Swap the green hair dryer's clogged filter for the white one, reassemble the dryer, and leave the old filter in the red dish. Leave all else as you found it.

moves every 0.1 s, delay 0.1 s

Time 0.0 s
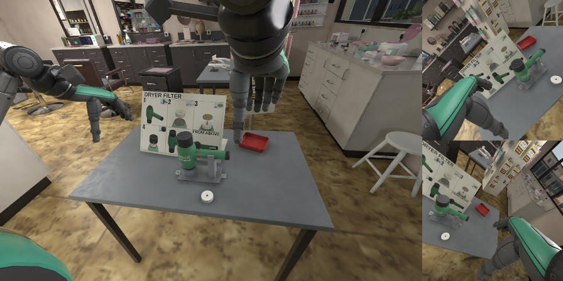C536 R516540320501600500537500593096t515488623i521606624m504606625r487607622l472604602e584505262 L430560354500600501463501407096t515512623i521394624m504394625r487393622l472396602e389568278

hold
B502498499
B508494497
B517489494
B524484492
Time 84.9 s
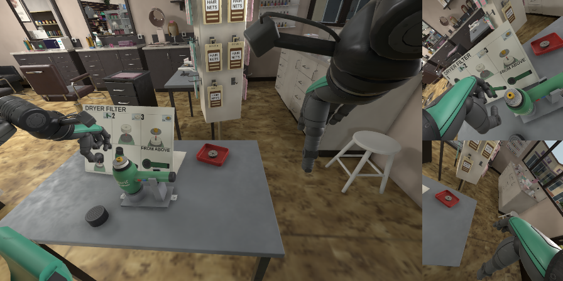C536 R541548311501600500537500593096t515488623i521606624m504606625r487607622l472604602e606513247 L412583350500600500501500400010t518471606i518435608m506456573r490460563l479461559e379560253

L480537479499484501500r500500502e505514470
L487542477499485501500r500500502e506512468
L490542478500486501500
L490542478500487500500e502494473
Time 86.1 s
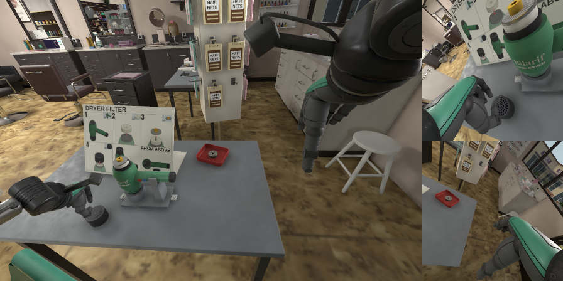C536 R541548311501600500537499593096t515488623i521606624m504606625r487607622l472604602e606513247 L399620331500600500546500411010t518471606i518435608m506456574r490460566l478461559e380556230

hold
Lt500501501i500499502m500500501
Lt500507509i499491511m499499510
Lt501518517i501476517m498486535
Lt500530516i505466513m499463547
Lt500530508m500443538
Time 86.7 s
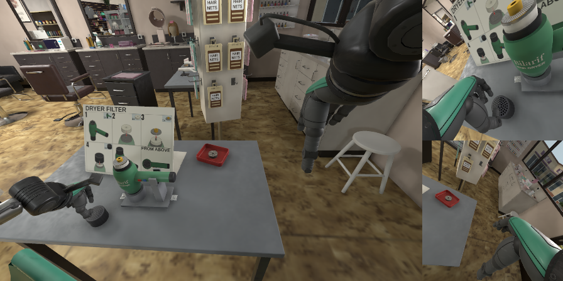C536 R541548311501600500537500593096t515488623i521606624m504606625r487607622l472604602e606513247 L399620331500600500546500411024t518478616i517424620m505456588r490460566l478461559e380556230

Lt498522501i505487500m502456517
Lt497511499i503495500m502474502
Lt497506498i502496499m501488499
Lt499502499m500493500
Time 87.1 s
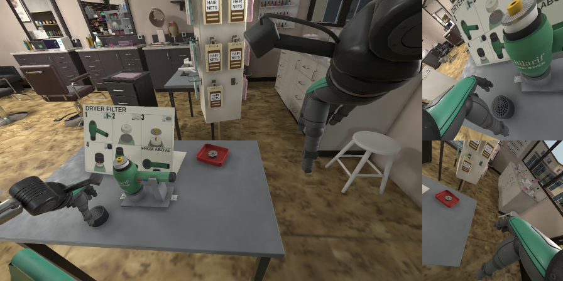C536 R541548311501600500537500593096t515488623i521606624m504606625r487607622l472604602e606513247 L399620331500600500546500411096t516510624i523397625m506401625r490460566l478461559e380556230

hold
Li500499500
hold
hold
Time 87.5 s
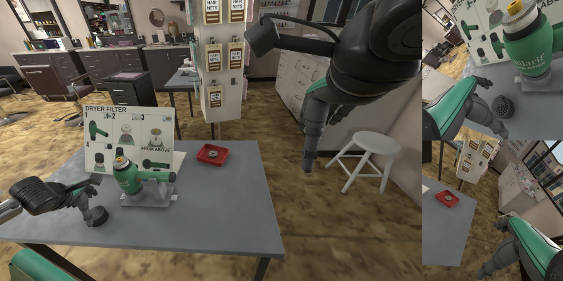C536 R541548311501600500537500593096t515488623i521606624m504606625r487607622l472604602e606513247 L399620331500600500546500411096t515512623i524394624m506394625r490460566l478461559e380556230

L500507499t500496502i500504502m500501500e498494504
L500515499t500490502i500509501m500507500e496489509
L500521499t499486501i500512501m500512500
L499522500500500501500t499489500i500512500m500512500
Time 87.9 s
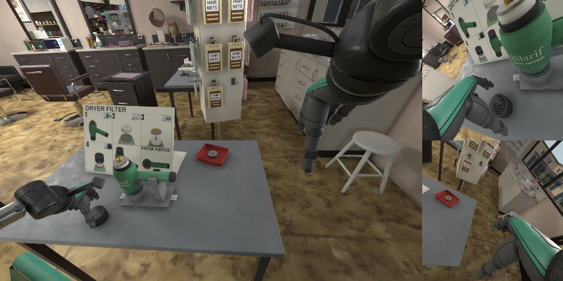C536 R541548311501600500537500593096t515488623i521606624m504606625r487607622l472604602e606513247 L399624331500600500546500411090t516505625i524401626m506398625r490460566l478461559e379553231

L500517500t500498499i500504500m500510500
L500512500t500498500i500504500m500505500
L500506499t500497500i500501500m500501500
Lt500491500i500504500m500501500r500500498l501500499
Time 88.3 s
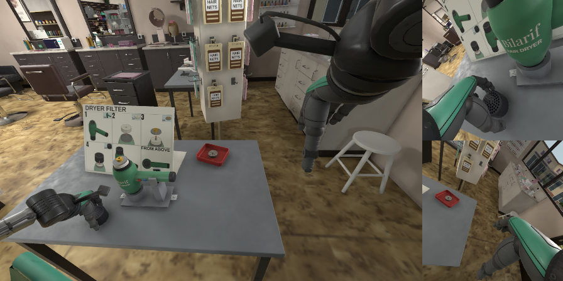C536 R541548311501600500537499593096t515488623i521606624m504606625r487607622l472604602e606513247 L399631331500600500546500411073t515498624i524409626m506409625r490460566l478461559e378554234

Lt500499500i499500500r501500500l501500500
Lt500496500i500503500m500504500r500500499l501500499
Lm500502500r500500501l500500501
Lt500496500i500504500m500505500
Lt500496500i500504500m500505500
Lt500496500i500504500m500505500
